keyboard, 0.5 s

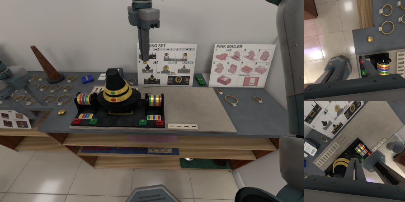R -30 216 467, 0 100 -1, 58 -1 -81, 6. L -479 366 302, 0 100 0, 2 0 100, 60. Base. Head -6 46. Camera 550, 0 72 69, 100 0 0

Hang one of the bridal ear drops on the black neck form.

R> a84 r14 s11 e20 x1
